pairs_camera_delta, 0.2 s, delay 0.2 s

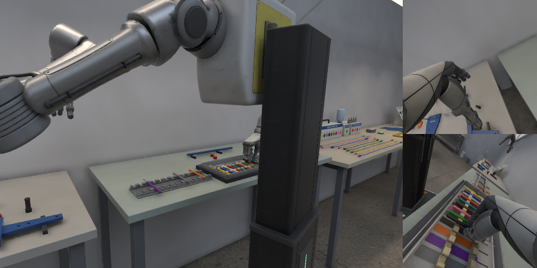R 265 140 1306, -7 99 12, -82 1 -57, 0, tips 17 40 134, 17 62 136, 7 48 71, -11 45 64. L -438 -67 790, -1 98 18, 77 13 -63, 104, tips 9 10 133, 25 -112 135, 6 -113 135, -11 -113 131. Base. Camera 1261, 2 -98 -18

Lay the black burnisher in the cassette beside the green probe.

R: position x=-1 y=+5 z=+0 rotation rx=+1.6 ry=-0.1 rz=+0.5 thumb thumb_x=+0 thumb_y=+6 thumb_z=-1 index index_x=+2 index_y=-8 index_z=-2 middle middle_x=+0 middle_y=+0 middle_z=+0 ring ring_x=+0 ring_y=+0 ring_z=+0 | L: position x=+0 y=+0 z=+0 rotation rx=+0.1 ry=+0.0 rz=+0.0 | base forward=+0 left=+0 turn_left=+0.0
